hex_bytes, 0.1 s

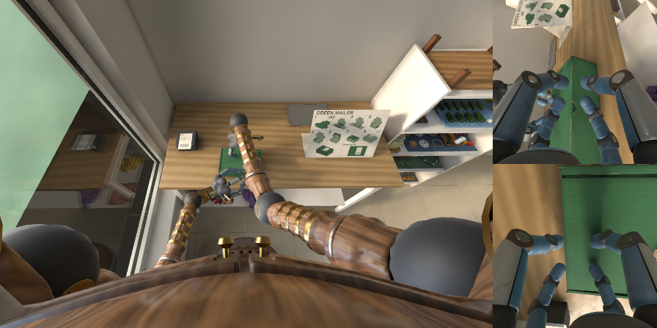R -33 945 597, 0 99 12, -74 8 -67, 61, tips 0 -37 179, 41 5 181, 5 44 181, -37 0 179. L -26 952 418, 78 31 55, 43 37 -82, 42, tips 0 26 179, 26 0 179, 2 -35 181, -27 0 179. Base. Head -1 62. Camera 1896, 0 88 47, 100 0 0

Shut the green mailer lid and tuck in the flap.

80A80880F800800800AB98008008007EF8017FB7FF7F37FD800800800814808723800800800D2D8008008008008008007FA8167FD800800800800800800800800
